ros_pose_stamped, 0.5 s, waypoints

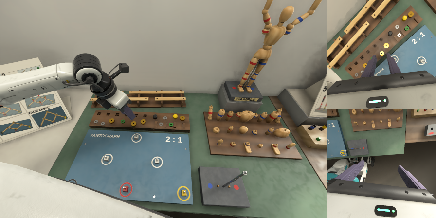R 280 -342 300, 0 0 -100, 0 -100 0, 128. L 442 262 118, 25 -10 -96, -37 -93 0, 39. Base. Head 16 50. Camera 144 21 566, 62 18 -76, 28 -96 0
right_pose: {position: {x: 0.2800, y: -0.3421, z: 0.2999}, orientation: {x: -1.000, y: 0.000, z: 0.000, w: 0.000}}
right_gripper: {position: 0.1280}
left_pose: {position: {x: 0.4424, y: 0.2618, z: 0.1175}, orientation: {x: 0.974, y: -0.185, z: 0.131, w: 0.025}}
left_gripper: {position: 0.0385}
base: {forward: 0.0000, left: 0.0000, turn_left: 0.000}
head: {pan: 0.281, tilt: 0.868}

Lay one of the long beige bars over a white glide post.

right_pose: {position: {x: 0.2801, y: -0.3420, z: 0.2996}, orientation: {x: -1.000, y: 0.000, z: 0.000, w: 0.000}}
left_pose: {position: {x: 0.5286, y: 0.3455, z: 0.1150}, orientation: {x: 0.892, y: -0.450, z: 0.045, w: 0.023}}
base: {forward: -0.0001, left: 0.0000, turn_left: 0.000}
